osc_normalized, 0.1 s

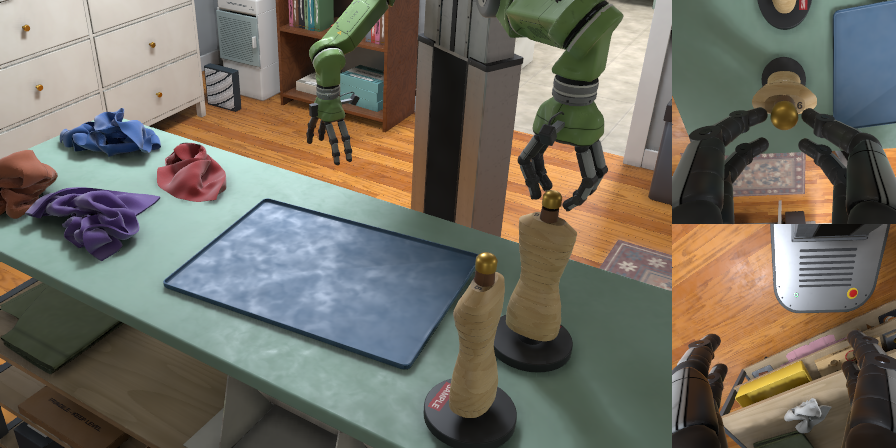R 179 -182 724, 0 0 -100, 0 100 0, 126, tips 18 -74 147, 18 74 147, -18 74 147, -18 -74 147. L 306 739 1065, 0 0 -100, 37 -93 0, 34, tips 19 25 146, 18 -25 146, -18 -25 146, -18 25 147. Base. Camera 1092 1442 1627, -42 -74 -52, -86 50 -1

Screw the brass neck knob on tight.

[0.000, 0.000, 0.000, 0.000, 0.000, 0.000, -1.00, 0.000, 0.000, 0.000, 0.000, 0.000, 0.000, 0.000, 0.000, 0.000, 0.000, 0.000, 0.000, 0.016, -0.019, 0.001, 0.000, 0.001, 0.349, 0.45, 0.000, 0.000, 0.000, 0.000, 0.000, 0.000, 0.000, 0.000, 0.000, 0.000, 0.000, 0.000, 0.000, 0.000, 0.000]
